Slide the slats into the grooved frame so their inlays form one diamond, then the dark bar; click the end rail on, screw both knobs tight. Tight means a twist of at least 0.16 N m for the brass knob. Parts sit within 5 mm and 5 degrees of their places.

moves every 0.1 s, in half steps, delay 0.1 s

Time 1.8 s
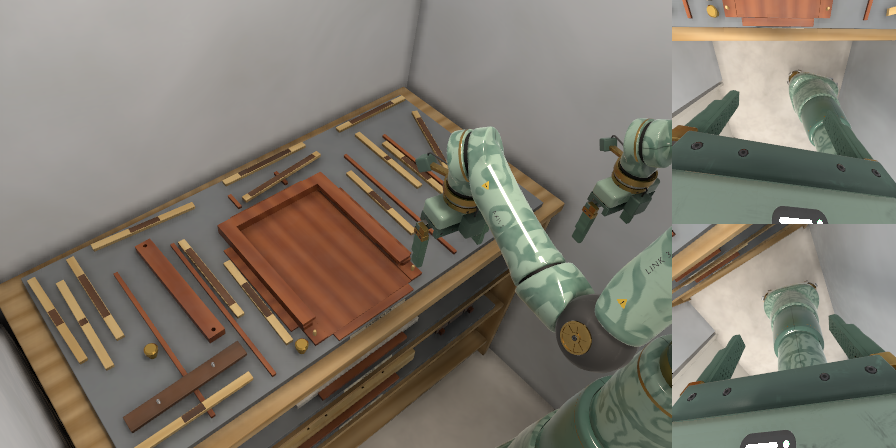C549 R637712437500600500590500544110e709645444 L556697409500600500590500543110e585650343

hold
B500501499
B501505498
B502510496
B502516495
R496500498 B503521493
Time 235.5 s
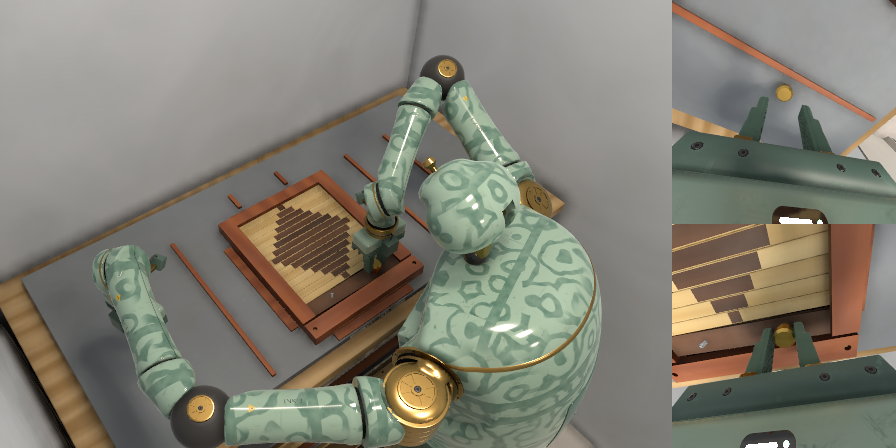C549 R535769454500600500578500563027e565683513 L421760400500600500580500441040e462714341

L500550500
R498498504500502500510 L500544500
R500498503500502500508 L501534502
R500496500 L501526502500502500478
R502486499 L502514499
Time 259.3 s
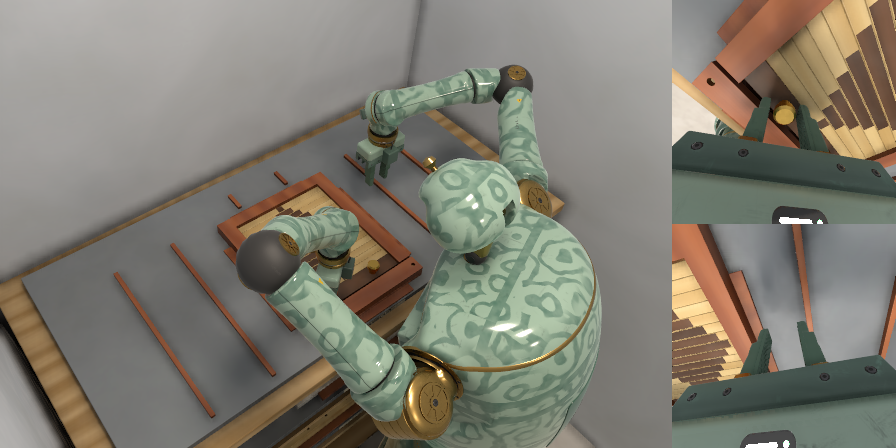C549 R537760514500600500578500562035e608698529 L510769434501600500511500599035e484672382

L500498497502464499500
L499500498500524500500
L500500500500576500500
L500500500500604500500
L500500497500614500490
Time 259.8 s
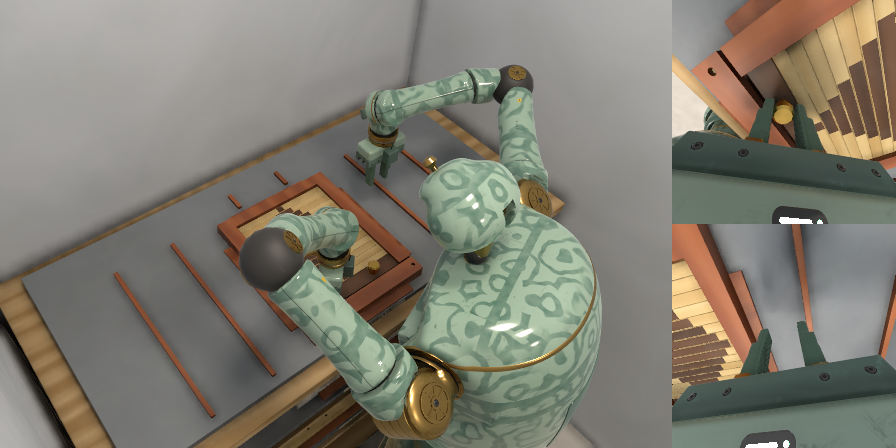C549 R538760514500600500578500562035e609698529 L511769434501600500508500600027e486670382

L500500497500616500500
L499500496500614500500
L497500497501614502500
L496500495501616502500
L496500495500616500500
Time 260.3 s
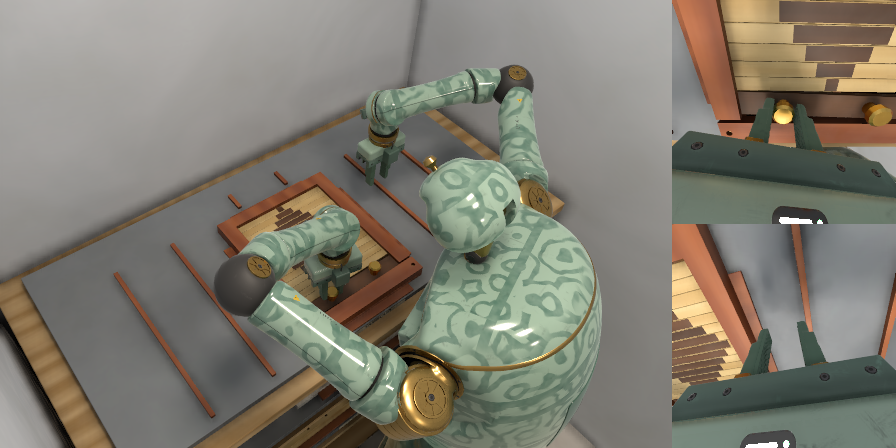C549 R538760514500600500578500562035e609698529 L511769435501600501594498534027e475683379

L495500494498616501500
L493500495500616503500
L492500494501614502500
L492500494500614503500
L492500494500616503500
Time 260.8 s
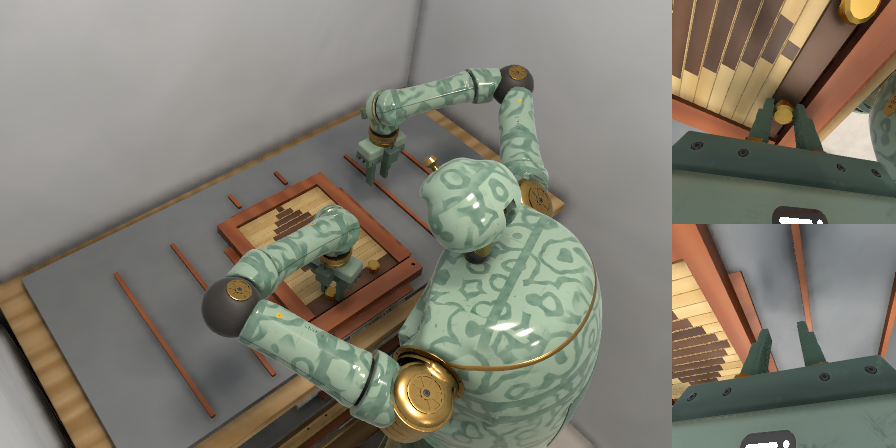C549 R538760514500600500578500562035e609698529 L512769435502600501577499436027e470696378

L491500495500614503500
L491500495500614503500
L489500496503614503500e491550495
L490500498503616503500e492552496
L489498499503616503500e495550497
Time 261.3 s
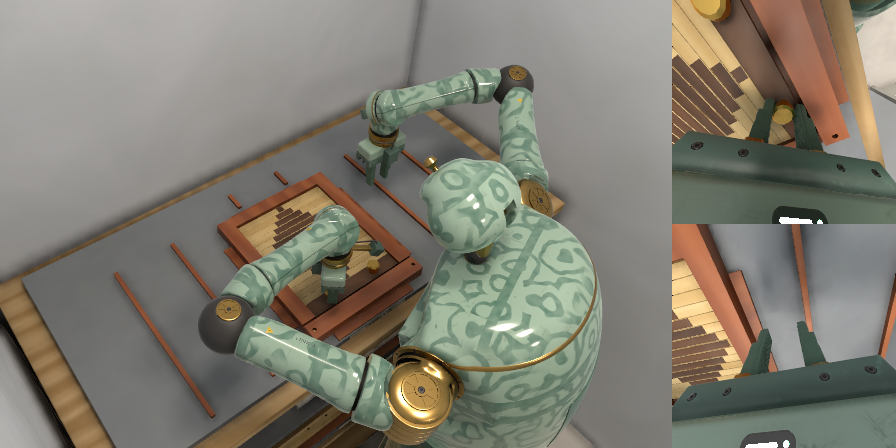C549 R538760514500600500578500562035e608698529 L512769434502600500483500401027e467708377

L490498500503614503500
L490498500503614503500
L493498501504614502500
L494498502503614500500
L494498502503614500500e504552502
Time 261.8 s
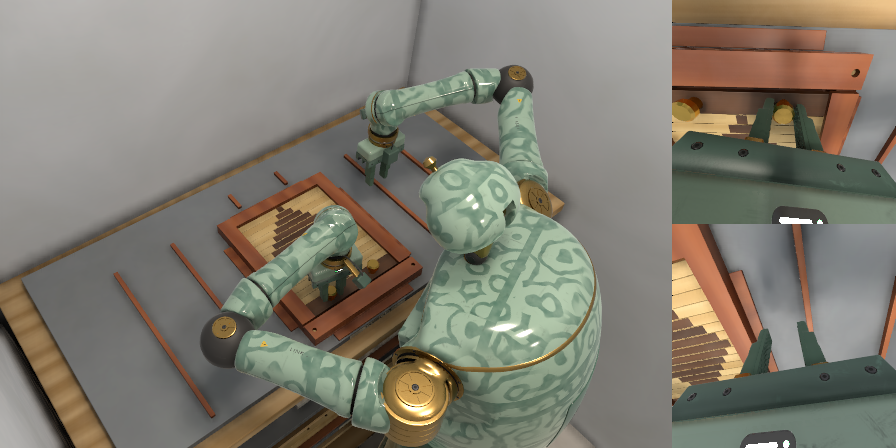C549 R537760514500600500578500562035e608698529 L511769434502600499411501455027e466720377

L497498503503616500500
L498498501504616502500
L500498503504614502500
L500498503503614500500e514548504
L501498502502590499500
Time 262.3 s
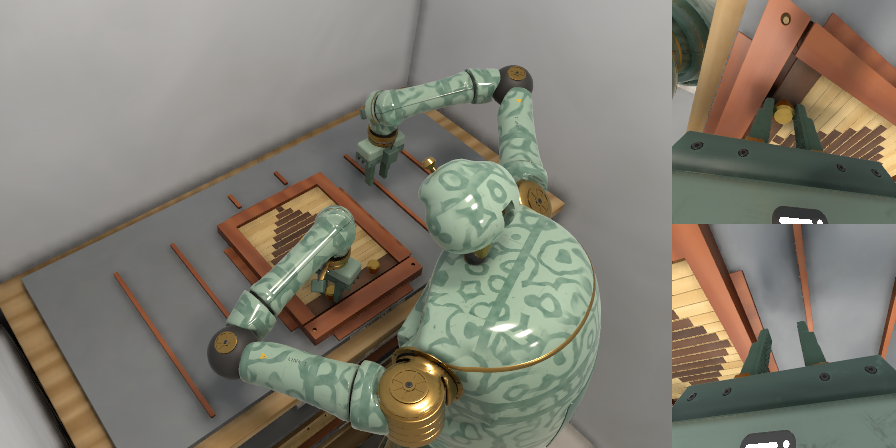C549 R537760514500600500578500562035e608698529 L510769434501600500422501563027e468732378

L501498502502546499500
hold
hold
L502498499501494502510
L502498499501482502508
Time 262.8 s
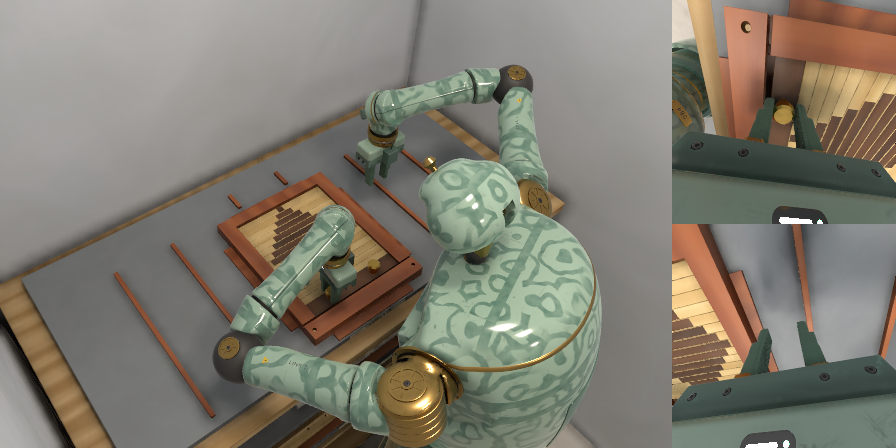C549 R537760514500600500578500562035e608698529 L510769434502600500445501584027e470737379

L500498500500448500500
L500498500499414498500e491472495
L499498498500398500500
L502500499500396500500
L502500499500394500500
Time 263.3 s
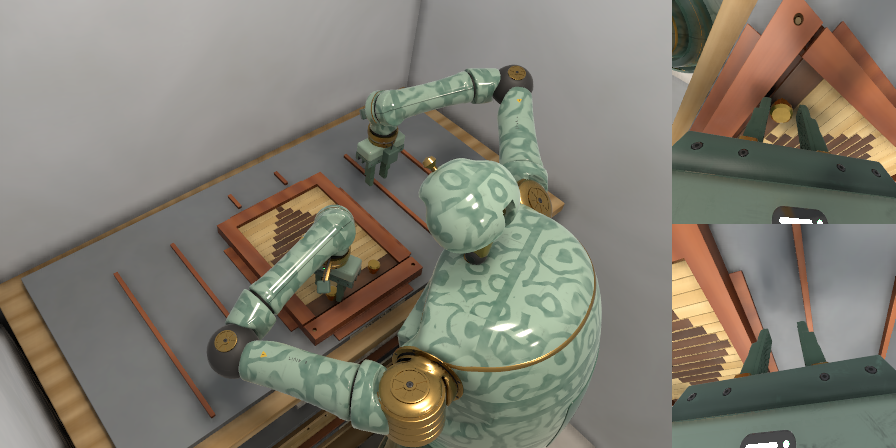C549 R537760514500600500578500562035e608698529 L510769434501600500406501534035e468731378

L500498500500394500500
L500498500500396500500e493462495
L500498500500396500500
L499498498500396500500
L499498498500394500500
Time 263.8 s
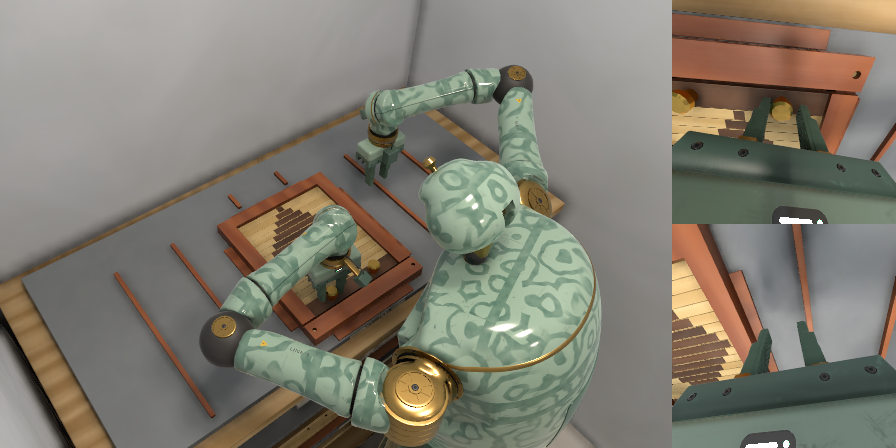C549 R537760514500600500578500562035e608698529 L511769434501600500414501450035e466719377

L502500499500394500500
L500500500500396500500e502464499
L500498500500396500500
L502498499500396500500
L502498499500396500500
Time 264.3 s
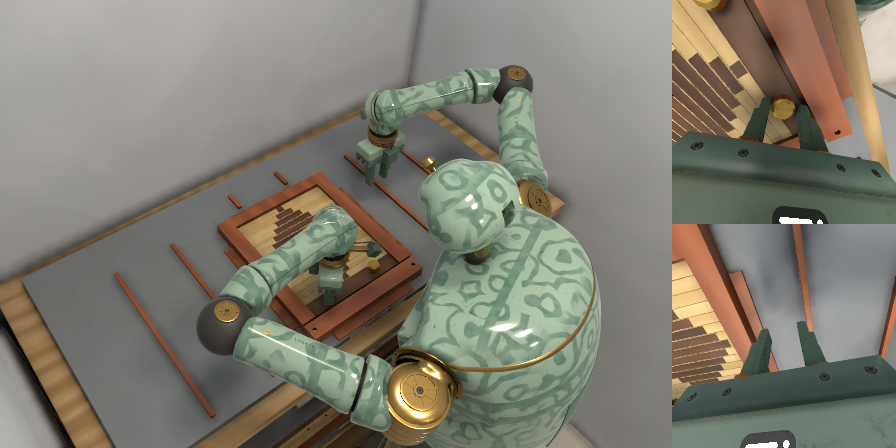C549 R537760514500600500578500562035e608698529 L510769434501600500502500400035e467708377

L502498499499396498500
L500498500499394498500
L500498500500394500500
L502498499500394500500
L500500497500396500500e511468501
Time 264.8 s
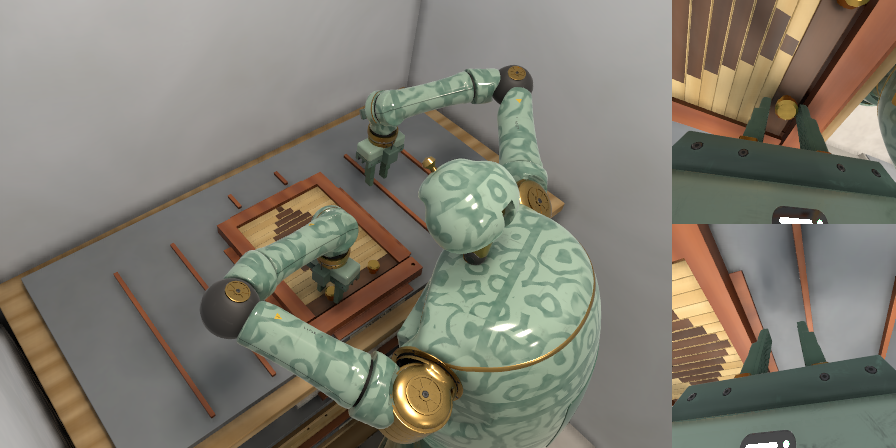C549 R537760514500600500578500562035e608698529 L510769434501600500578499438035e470696377

L499500498500396500500
L500498500500396500500
L500498500500396500500
L500498500500396500500
L499498498500396500500
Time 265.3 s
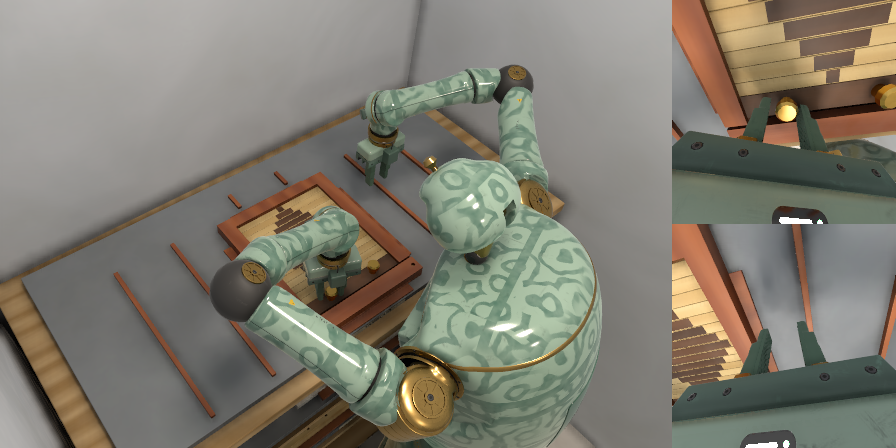C549 R538760514500600500578500562035e608698529 L511769434501600500593499537035e474686379

L500498500500402500484
L500500500500444500500
L499500498500494500500
L496500495500548500500
L496500495501586502500
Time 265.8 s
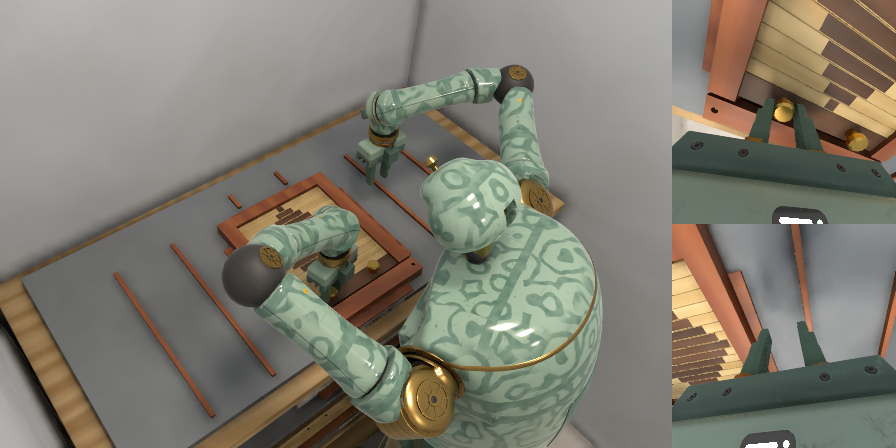C549 R538760514500600500578500562035e609698529 L511769435502600500565499576027e479678380

L496500495501604502500
L496500495500608500500
L496500495498610501500
L496500495501610502500
L496500495501608502500
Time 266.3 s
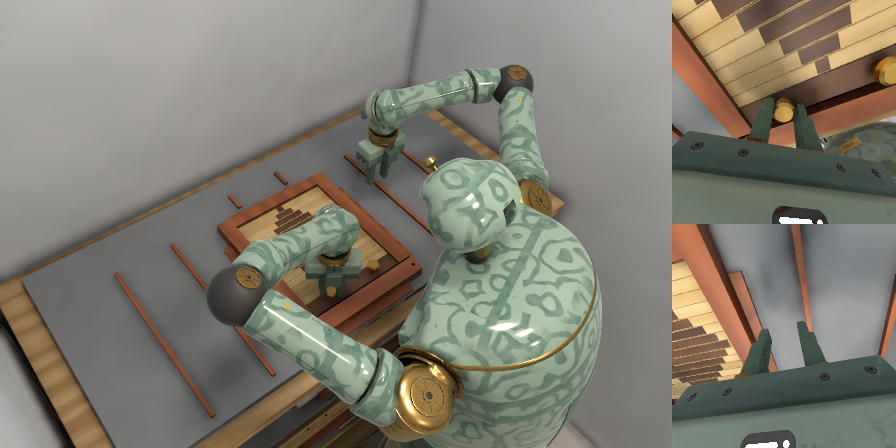C549 R538760514500600500578500562035e609698529 L511769435502600500600498493027e472689378

L495500497500608503500
L493500495498608501500
L493500495500608503500
L495500497501608502500
L495500497501608502500
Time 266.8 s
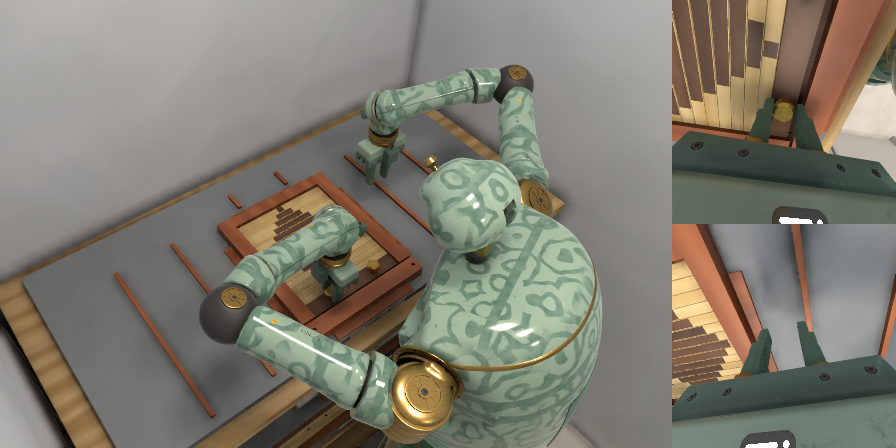C549 R538760514500600500578500562035e609698529 L511769435502600500551499414027e468700377

L495500497501608502500
L495500497501608502500
L495500497501608502500
L495500497501608502500
L494500499501608502500e497550500
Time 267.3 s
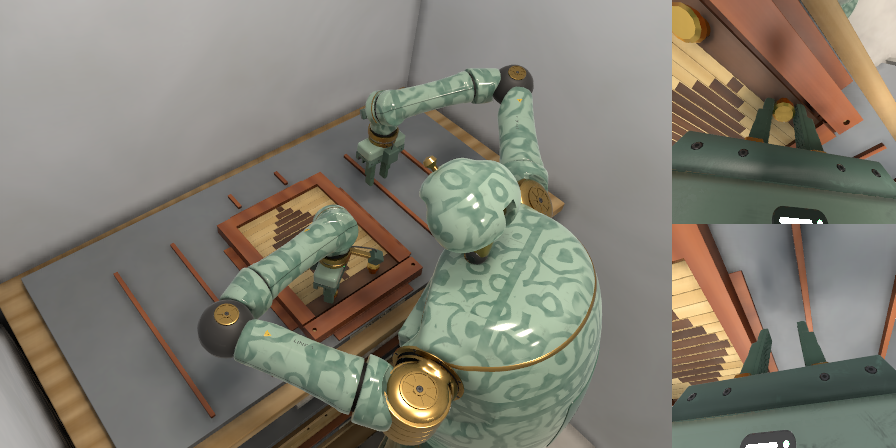C549 R538760514500600500578500562035e608698529 L511769434502600500459501409027e467711377

L494500499501610502500
L496500498503608500500
L496500498503608500500
L496500498503608500500
L497498500503608500500e506550501
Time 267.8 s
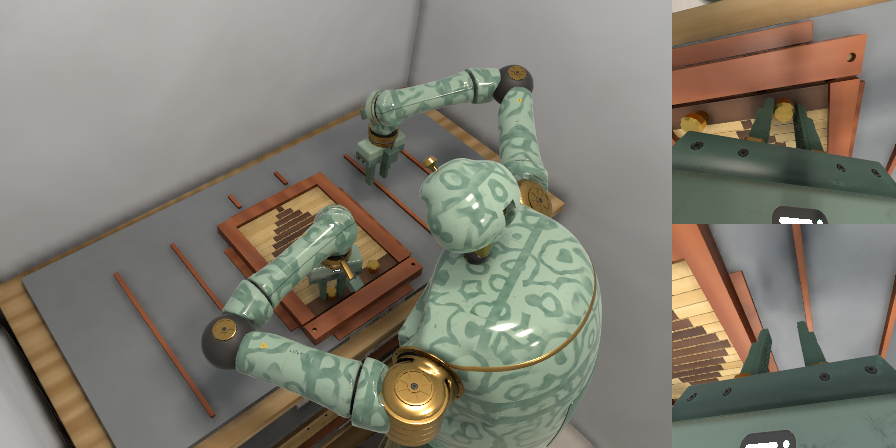C549 R538760514500600500578500562035e608698529 L511769434501600500402501483027e467722378

L497498500503608500500
L496500501503610500500
L496500501501612502500
L496500498501604502500e512542506
L497500500501568502500
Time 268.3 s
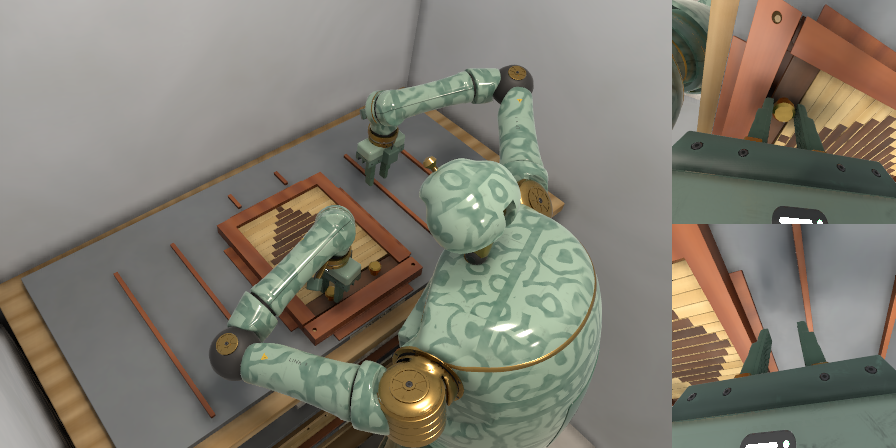C549 R537760514500600500578500562035e608698529 L511769434502600500423501563028e469733378

L498500501501528502500
hold
hold
L497498503
L495498504
L494498505
